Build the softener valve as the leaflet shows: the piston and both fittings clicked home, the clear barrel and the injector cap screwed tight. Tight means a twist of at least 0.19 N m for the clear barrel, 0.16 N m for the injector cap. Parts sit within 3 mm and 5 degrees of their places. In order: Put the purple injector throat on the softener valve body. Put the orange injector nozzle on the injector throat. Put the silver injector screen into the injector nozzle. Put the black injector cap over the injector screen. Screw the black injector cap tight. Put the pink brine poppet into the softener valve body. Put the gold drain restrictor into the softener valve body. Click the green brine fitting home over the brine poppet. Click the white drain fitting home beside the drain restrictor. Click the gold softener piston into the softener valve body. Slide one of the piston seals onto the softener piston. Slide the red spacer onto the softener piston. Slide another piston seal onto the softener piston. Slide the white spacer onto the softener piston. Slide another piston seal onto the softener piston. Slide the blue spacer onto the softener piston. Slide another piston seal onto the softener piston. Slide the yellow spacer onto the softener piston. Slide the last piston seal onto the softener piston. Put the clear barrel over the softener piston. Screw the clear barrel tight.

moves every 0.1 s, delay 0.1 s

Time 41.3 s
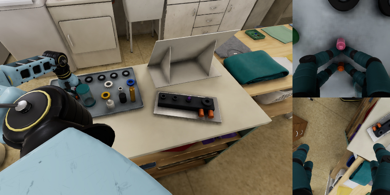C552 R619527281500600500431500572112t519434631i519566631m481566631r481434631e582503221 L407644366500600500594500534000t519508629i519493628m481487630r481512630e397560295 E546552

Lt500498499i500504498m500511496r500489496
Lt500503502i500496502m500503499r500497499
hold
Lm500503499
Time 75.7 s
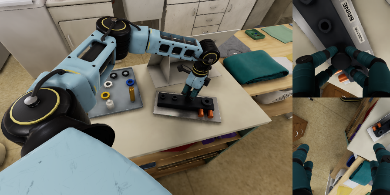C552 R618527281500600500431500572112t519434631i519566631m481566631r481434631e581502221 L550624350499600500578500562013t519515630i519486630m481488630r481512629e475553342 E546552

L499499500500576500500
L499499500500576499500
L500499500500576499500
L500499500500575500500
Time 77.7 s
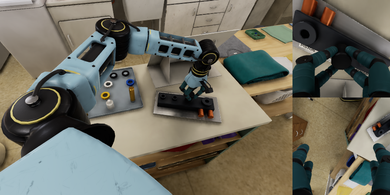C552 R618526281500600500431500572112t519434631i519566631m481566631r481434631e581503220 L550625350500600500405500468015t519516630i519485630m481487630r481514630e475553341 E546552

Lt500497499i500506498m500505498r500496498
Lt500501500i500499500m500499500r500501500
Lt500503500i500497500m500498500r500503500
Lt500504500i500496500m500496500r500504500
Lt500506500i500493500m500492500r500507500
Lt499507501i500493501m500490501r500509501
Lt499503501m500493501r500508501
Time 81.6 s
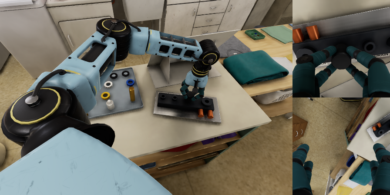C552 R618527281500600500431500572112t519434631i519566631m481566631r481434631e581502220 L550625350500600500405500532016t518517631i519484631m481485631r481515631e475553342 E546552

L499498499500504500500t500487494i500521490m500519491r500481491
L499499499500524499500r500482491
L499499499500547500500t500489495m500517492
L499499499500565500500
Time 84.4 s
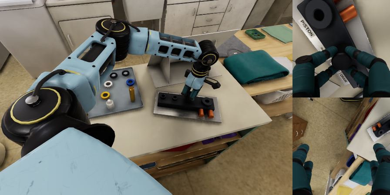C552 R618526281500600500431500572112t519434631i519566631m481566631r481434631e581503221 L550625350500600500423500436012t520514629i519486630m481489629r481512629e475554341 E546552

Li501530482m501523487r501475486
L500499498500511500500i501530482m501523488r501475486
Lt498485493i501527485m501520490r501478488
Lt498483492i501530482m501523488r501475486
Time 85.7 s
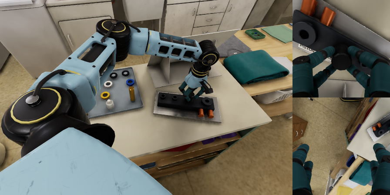C552 R618526281500600500431500572112t519434631i519566631m481566631r481434631e581503221 L550625350500600500405500467022t520519629i519481630m481484630r481518630e475554341 E546552

L499499499500487500500
L499498499500465500500t500499500r500501499e504497500
Re501501502 L499498499500444500500
L500498499500433500500r500500499
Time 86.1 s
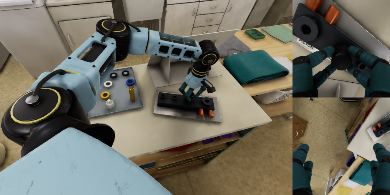C552 R618526281500600500431500572112t519434631i519566631m481566631r481434631e581503221 L550625350500600500420500440022t520519629i519480630m481483630r481518629e475553341 E546552

L499499498500429500500
L499500498500427500500
L499500498501427500500r500499501
L500499499501427500500
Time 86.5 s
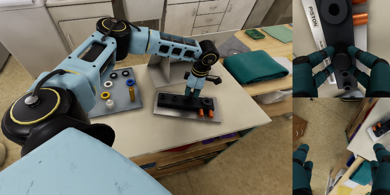C552 R618527281500600500431500572112t519434631i519566631m481566631r481434631e581502220 L550625350500600500489500401022t520518629i519480630m481483630r481518629e475553341 E546552

L500499499500427500500
L500499499500427499500
L500499499500427500500
L499499499501427500500m500501499r500500499
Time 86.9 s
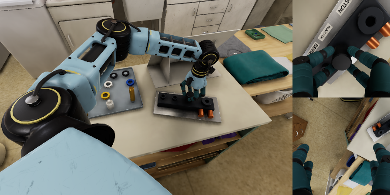C552 R618527281500600500431500572112t519434631i519566631m481566631r481434631e581503220 L550625350500600500567500425022t520518629i519480630m481482630r481518630e475554342 E546552

L500499499500427500500m500502499
L500499499500427500500e503497500
Re500503503 L500499499500427500500
L500499499501427500500
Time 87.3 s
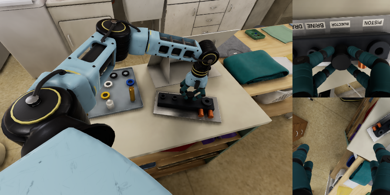C552 R618526281500600500431500572112t519434631i519566631m481566631r481434631e581503221 L550625350500600500600500500022t520518629i519480630m481482629r481518629e475553342 E546552

L500499499500427500500m500503499
L500500499500427500500
L499500499500427500500
L499500499500427500500
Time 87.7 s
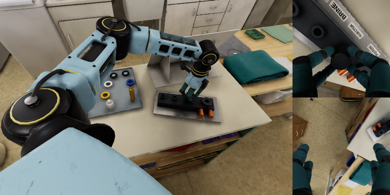C552 R618526281500600500431500572112t519434631i519566631m481566631r481434631e581503221 L550625350500600500567500574022t520518629i519480630m481483629r481518629e475553342 E546552

L499499499500427500500
L499499499500427500500
L499499499500439500500t499493502i500509501m500496502r500493503
L499500499500462500500
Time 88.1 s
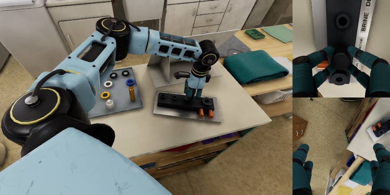C552 R618527281500600500431500572112t519434631i519566631m481566631r481434631e581503221 L550625350500600500493500600020t520517630i519481630m481483629r481517629e475553342 E546552

Lt499501501i500501500m500499501r500502501
L500500499500495500500t499496496i500512494m500514495r500491495
Lt500487492i500524487m500527488r500479488
Lt500484492i500526486m500527487r500476487
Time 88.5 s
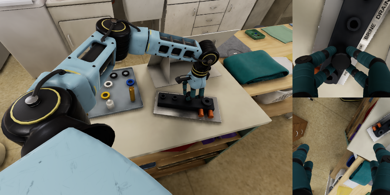C552 R618526281500600500431500572112t519434631i519566631m481566631r481434631e581503221 L550625350500600500478500597013t519515629i519485630m481486629r481514629e475553342 E546552

L500499499500512500500t500489495i500520490m500518492r500482491
L499500499500534500500t499488494i500523488m500522489r500479489
L499500499500555500500t499486494i500526486m500525487r500476487
L499500500500567500500t499485492i500527484m500526485r500475485
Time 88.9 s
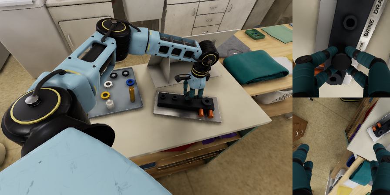C552 R618526281500600500431500572112t519434631i519566631m481566631r481434631e581503221 L550626350500600500507500600011t519513629i519486629m481487629r481513629e475554342 E546552

L499500500500571500500t499485493r500475486
L500500500501572500500
L500500500501572500500i500526485e502498499
Re501502503 L500500500501572500500
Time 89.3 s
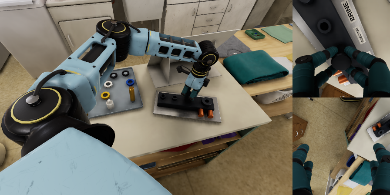C552 R618527281500600500431500572112t519434631i519566631m481566631r481434631e581503221 L550626350500600500578500563010t520513628i519486629m481488629r481513629e475554342 E546552

L500500500500572500500
L500500500500572500500
L500500500500572500500
L500500500501573500500e503497500
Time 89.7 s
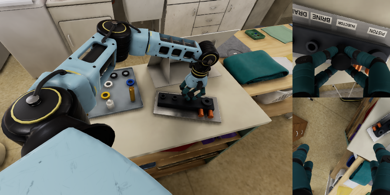C552 R618527281500600500431500572112t519434631i519566631m481566631r481434631e581503221 L550626350499600500599501486010t520513628i519486629m481488629r481513629e476554342 E546552

Re500502503 L500500500500573499500
L500500500500573499500
L500500499500572500500
L500500499500572500500
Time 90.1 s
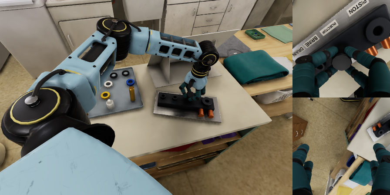C552 R618527281500600500431500572112t519434631i519566631m481566631r481434631e581503221 L550626350500600500556500417010t520513628i519487629m481488629r481513629e476553342 E546552

L500499499500572500500
L500499499500572500500
L500499499500560499500
L500499499500539500500
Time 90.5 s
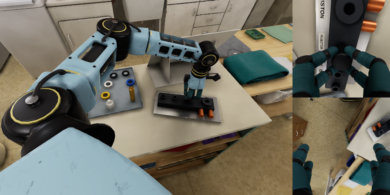C552 R618526281500600500431500572112t519434631i519566631m481566631r481434631e581503221 L550626350500600500481500402009t521511628i519486629m481491628r481513629e475554341 E546552

L501499498
Lt495489494m500519488
hold
hold
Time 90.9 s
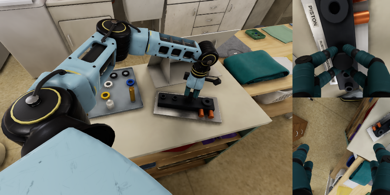C552 R618526281500600500431500572112t519434631i519566631m481566631r481434631e581502220 L550626350500600500467500406007t524510627i519486629m481494627r481512628e476554341 E546552

Lt496489494m500517489r500477487
Lt496494497i500518491m500510494r500485492
Lt496505501i500503498m500495501r500500499
Lt496513504i500491502m500483504r500511503
Lt496515504i500490502m500481504r500512503
Lt496514503i500489502m500482503r500513503
Lt497506501i500494501m500491502r500510502
